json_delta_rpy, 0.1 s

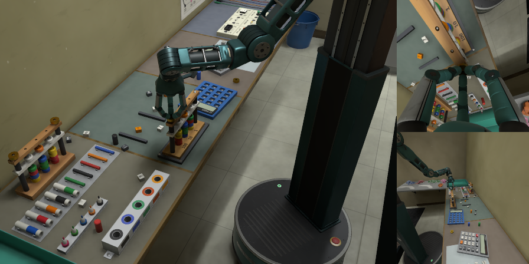R 518 -154 191, 1 1 -100, 41 91 1, 9, tips 0 -12 152, 11 6 152, -11 7 152. Base. Camera 997 833 1008, -39 -67 -63, -86 51 0

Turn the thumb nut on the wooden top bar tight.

{"arm": {"position": {"x": 0.0, "y": 0.2, "z": 2.0}, "rotation": {"roll": 0.0, "pitch": 0.1, "yaw": -5.4}, "grip": 0.07}}
